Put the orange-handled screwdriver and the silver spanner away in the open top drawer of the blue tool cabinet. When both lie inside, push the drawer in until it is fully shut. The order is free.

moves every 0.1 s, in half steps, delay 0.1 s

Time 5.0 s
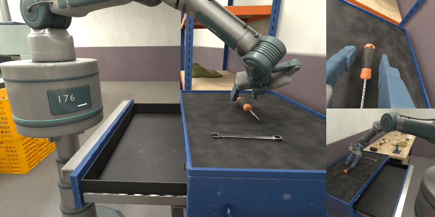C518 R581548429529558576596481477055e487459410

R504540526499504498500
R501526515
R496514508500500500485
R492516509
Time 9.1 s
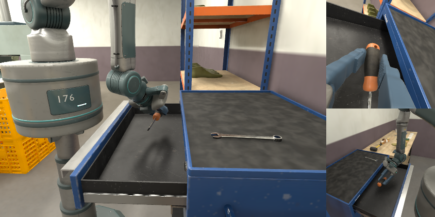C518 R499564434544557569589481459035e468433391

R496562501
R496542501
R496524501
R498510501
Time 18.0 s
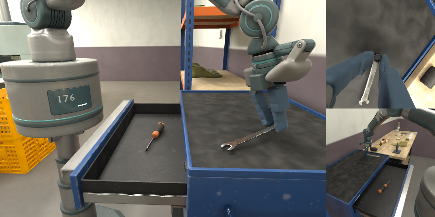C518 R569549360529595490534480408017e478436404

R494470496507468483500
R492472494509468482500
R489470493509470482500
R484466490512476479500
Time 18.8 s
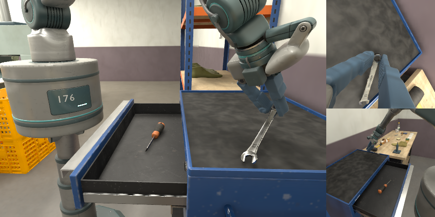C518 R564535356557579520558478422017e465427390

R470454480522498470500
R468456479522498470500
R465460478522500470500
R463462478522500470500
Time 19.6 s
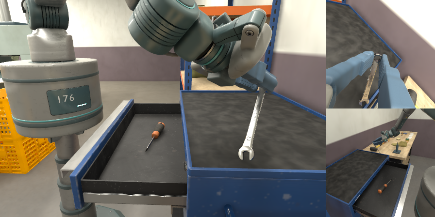C518 R552519347583542537549479415017e452427377

R484476501503498497500
hold
R499494503
hold
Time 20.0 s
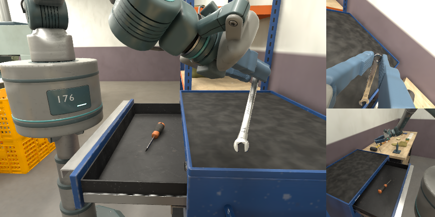C518 R548514347584538539549479415017e449425376

hold
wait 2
R499498504
R501498504
hold
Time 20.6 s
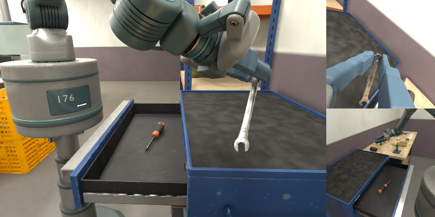C518 R548514347584538539549479415017e449425376

hold
hold
R485496505
R471496507499498498500
R447496513499496498500
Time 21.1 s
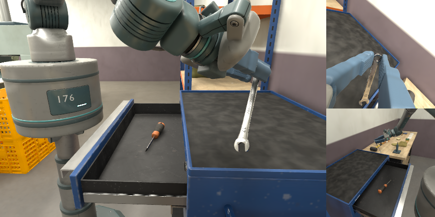C518 R547514347584538539549479415017e449424377

R426498518500494500500
R404498521501492502500
R392496525500490500500
R387498527500488500500
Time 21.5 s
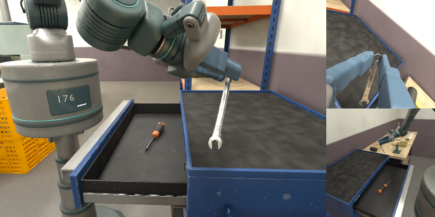C518 R533514350583537542551479417017e442418376

R387500527501488502500
R387500527501488502500
R389502526500488500500
R392510525500490500500
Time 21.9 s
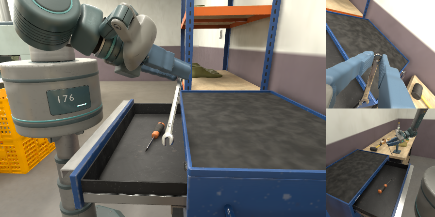C518 R508514356580537547557479421017e431412374

R397522526501490502500
R409542524499490503500
R422562519498490501500
R444580514
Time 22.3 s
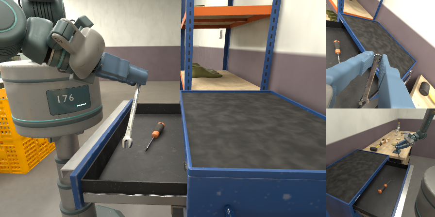C518 R487519360577538552562479424017e421411370

R461590511501496502500
R482588510499498504500
R497582511496500506500
R510566518489500510500
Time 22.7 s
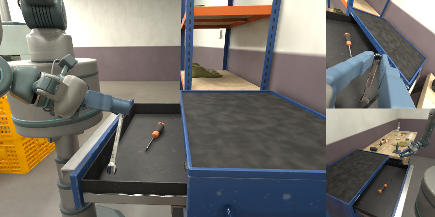C518 R478537362575537555564479426017e419425361

R518550522483500514500
R524538528477500520500
R528532533473500526500
R530532532471500528500
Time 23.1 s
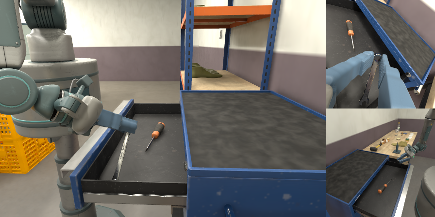C518 R481550366571550550567477429017e425427361

R527536531471500528500
R525538530471500526500
R524538528471500526500
R521542527471502526500
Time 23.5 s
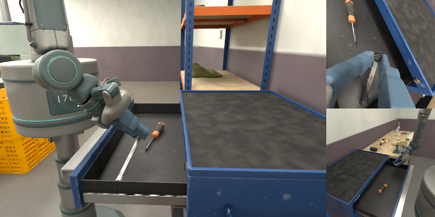C518 R487558372558573537571477434017e436420371

R520546523471502526500
R518550522473500526500
R515554520475500525500
R511558515476500523500
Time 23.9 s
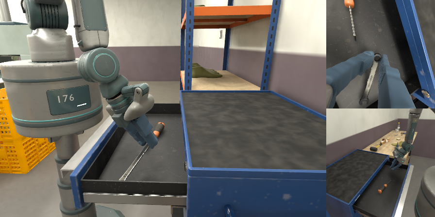C518 R492569377542588520576478438017e450419381

R508556512479500520500
R503546509483500514500
R500534506489500510500
R499520503
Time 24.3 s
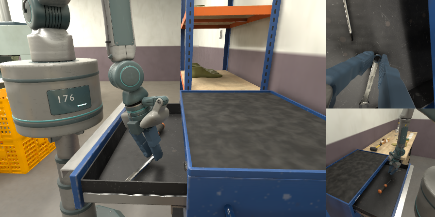C518 R494582380527596505579480442017e463427388

R498510501496502501500
R496504501498500501500
R497500503500500500510
R499498503500500500507
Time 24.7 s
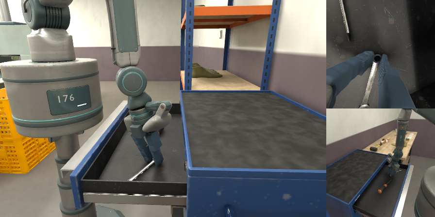C518 R494584380525597503579481442017e464428389

hold
R495500504
R496498501500500500508
R498494501
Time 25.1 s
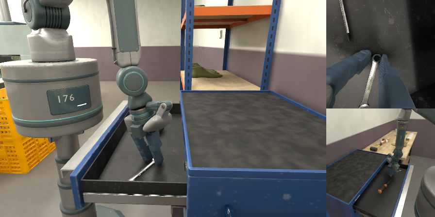C518 R494584380525597503579481442024e464428389

R500490500
hold
R498496501
hold
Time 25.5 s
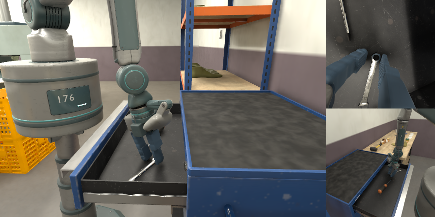C518 R495583380525597503580481442032e464427389

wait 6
R496498501
hold
hold
hold
R497492503499500498500
R495482504499500498493
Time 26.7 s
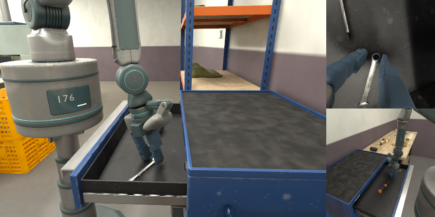C518 R495583380525597503580481443032e464427389

R491464505501498496500
R485450507501496496484
R476434510502496493500
R467426515503494491493
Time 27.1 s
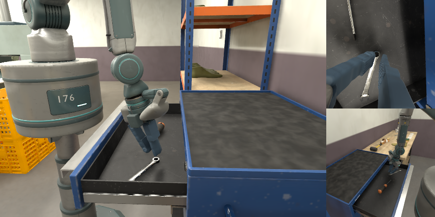C518 R492573381529596504580478444014e459417391

R452428522506492492500
R438438529510490492495
R427456534515490493500
R416472540519492494500
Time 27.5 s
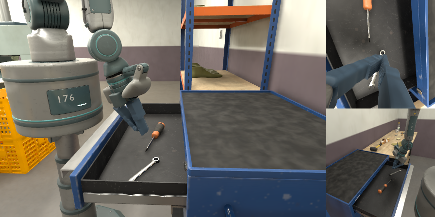C518 R480559386534593512582476448000e446405390

R409486545525496494500
R404494546530498494500
R400500548532502494500
R400500548534506493500
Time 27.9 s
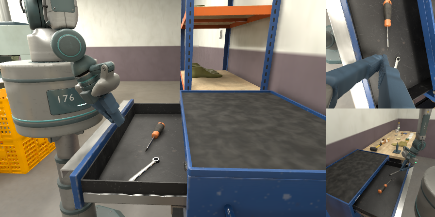C518 R463557394538588528582482446000e436405383

R402498547535510493500
R406500546537514490500
R417510542536516488500
R430522536534516489500
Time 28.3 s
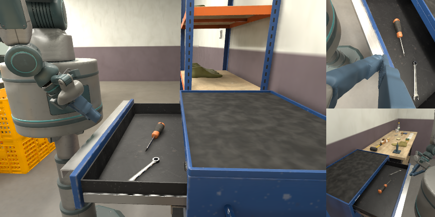C518 R440558405549573547574492434000e410416363

R450534527530512488500
R466544519524508490500
R483548514515502493500
R494544508507498496500
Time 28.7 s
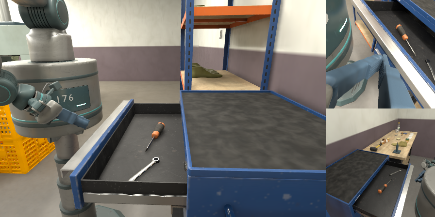C518 R432565409558560555569499428000e396431354

R499532504504498499500
R499520503502498499500
R499510503
hold
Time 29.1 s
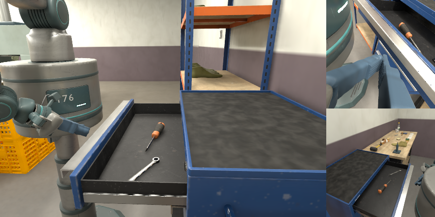C518 R432572409558557558570500429000e394443350

hold
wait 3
R503498503
hold
hold
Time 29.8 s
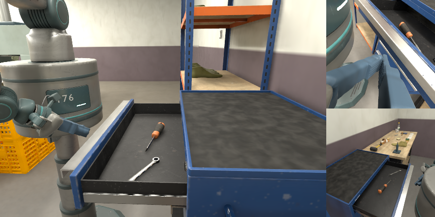C518 R432572409558557558571500429000e395443350

R501498502
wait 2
R507498502
R513498502
R523498501
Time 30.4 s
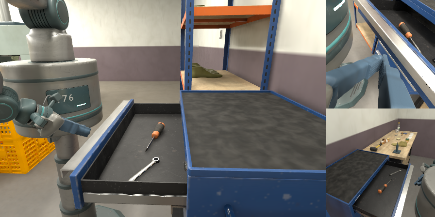C518 R433572409558557558571500429000e395443350

R532498502
R542498501
R551498500
R565498498
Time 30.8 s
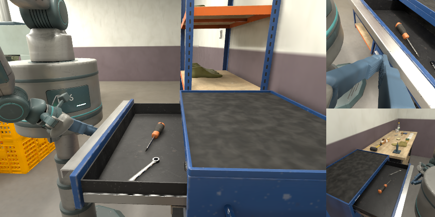C518 R441572409558558558571500429000e404442351

R580498499
R588498498
R590498498
R589498496
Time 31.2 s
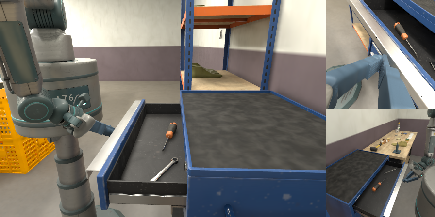C518 R460572408558558558571500429000e428441357

R587498497
R587496497
R587496497
R587496497
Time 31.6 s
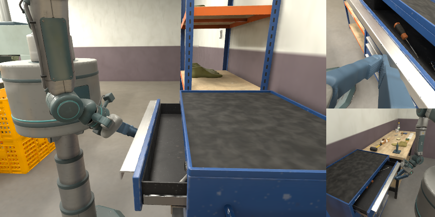C518 R477572407558558558571500429000e440440363

R581498497
R569498498
R556498498
R544498498
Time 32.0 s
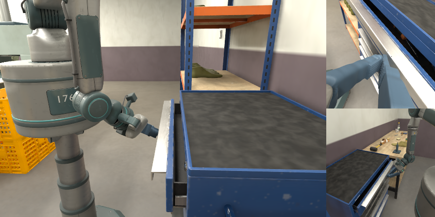C518 R495572406558558558571500429000e454440372

R534498500
R527498499
R525496500
R517498501
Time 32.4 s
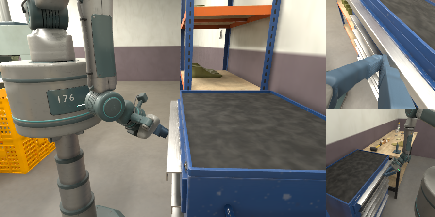C518 R501572405558558558571500429000e456440374

R509498501
hold
hold
hold
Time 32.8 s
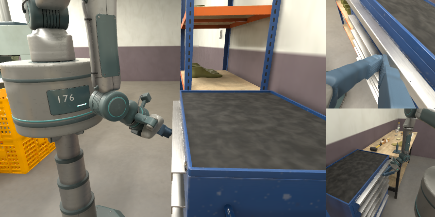C518 R503572405558558558571500429000e458440376

hold
R492496502
R484494503500500500510
R470490504500500500508
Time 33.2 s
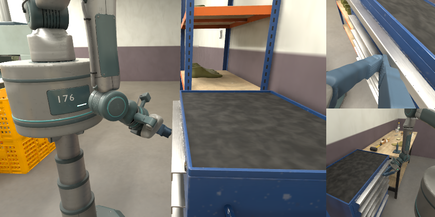C518 R502571405558558558571500429000e457440375

R459486503500500500523
R453478503
R453470503500500500540
R453464503500500500540
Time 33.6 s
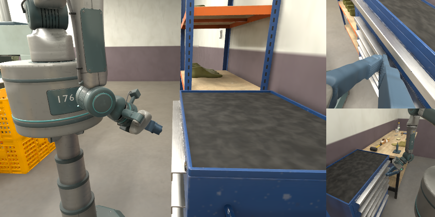C518 R492567406558558557570500429000e451435372

R455460504500500500540
R460464505500500500540
R466468505502500499533
R476476504
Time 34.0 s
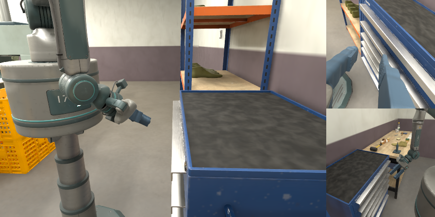C518 R484561406559558557570500428056e446429371

R484486503500498500500
R494492502
hold
R499498503
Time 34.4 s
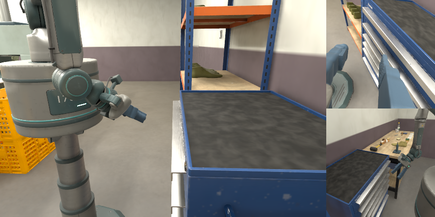C518 R482558406558558557570500429071e442426371

hold
hold
hold
hold
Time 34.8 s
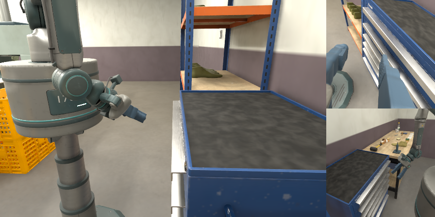C518 R482558406558558558570500429071e442426371

hold
hold
hold
hold
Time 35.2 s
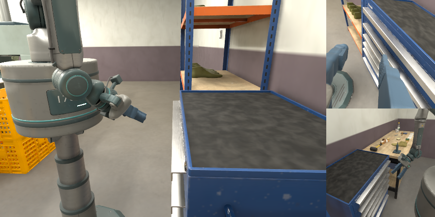C518 R482558406558557558570500429071e442426371

done
